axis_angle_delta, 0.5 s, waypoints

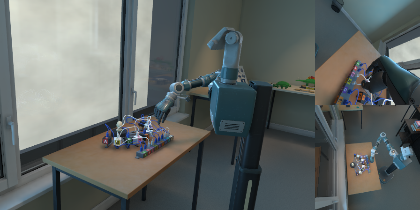R 356 -302 191, 18 -11 -98, 49 87 0, 13, tips 15 27 124, 15 67 126, 6 43 74, -10 40 66, -21 39 60. Base. Camera 281 1247 714, 6 -96 -26, -99 -9 7

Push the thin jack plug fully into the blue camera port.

position: -3.6 -10.5 -6.3; rotation: -0.01 0.45 -0.89 1.0; gripper: 1.2; thumb: 0.0 0.0 0.0; index: -0.1 0.0 0.0; middle: 0.0 0.0 0.0; ring: 0.0 0.0 -0.1; little: -0.1 0.0 0.0
base: 0.0 0.0 0.0
